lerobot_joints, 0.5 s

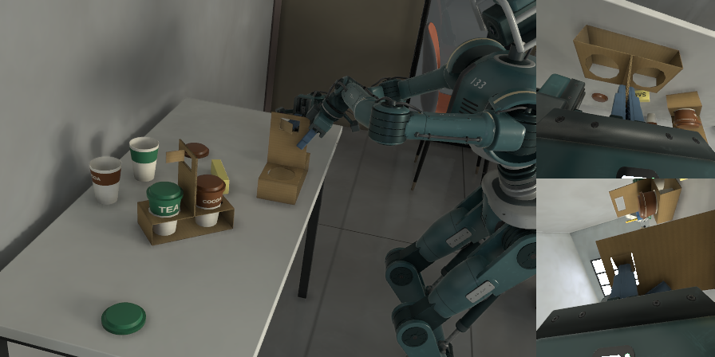R joints 48 35 -56 82 -31 35 0, 573 -35 189, 32 95 4, -1 5 -100, 0. L joints 91 13 -97 92 61 -74 77, 535 -29 139, 50 -8 -86, 15 99 -1, 3. Torso joints 338. Base. Camera 579 1605 900, 2 -88 -48, -99 -7 9
{"right_j1.pos": 48.3, "right_j2.pos": 35.3, "right_j3.pos": -56.0, "right_j4.pos": 81.7, "right_j5.pos": -31.0, "right_j6.pos": 35.5, "right_j7.pos": 0.0, "right_grip.pos": 0, "left_j1.pos": 90.9, "left_j2.pos": 12.6, "left_j3.pos": -97.3, "left_j4.pos": 92.3, "left_j5.pos": 60.6, "left_j6.pos": -73.8, "left_j7.pos": 77.2, "left_grip.pos": 3, "t1.pos": 337.6, "forward.pos": 0.0, "left.pos": 0.0, "turn_left.pos": 0.0}

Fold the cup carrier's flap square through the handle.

{"right_j1.pos": 51.0, "right_j2.pos": 30.7, "right_j3.pos": -56.7, "right_j4.pos": 75.1, "right_j5.pos": -31.5, "right_j6.pos": 37.0, "right_j7.pos": -0.3, "right_grip.pos": 0, "left_j1.pos": 90.9, "left_j2.pos": 12.5, "left_j3.pos": -97.3, "left_j4.pos": 92.3, "left_j5.pos": 60.8, "left_j6.pos": -73.7, "left_j7.pos": 77.0, "left_grip.pos": 1, "t1.pos": 337.6, "forward.pos": 0.0, "left.pos": -0.1, "turn_left.pos": 0.0}
